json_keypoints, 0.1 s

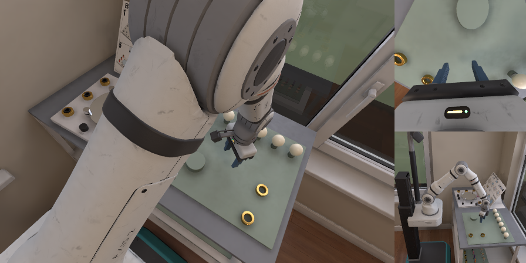R 558 -65 73, -2 3 -100, 60 80 1, 56. Base. Camera 205 -106 671, 50 26 -82, 56 -82 8
{"arm": {"points": [561.0, -68.4, 193.3, 535.5, -95.0, 73.0, 580.8, -34.3, 73.8]}, "base": [0.0, 0.0, 0.000]}

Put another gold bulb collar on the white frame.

{"arm": {"points": [553.5, -119.7, 193.1, 529.2, -148.2, 73.0, 575.0, -87.9, 73.2]}}
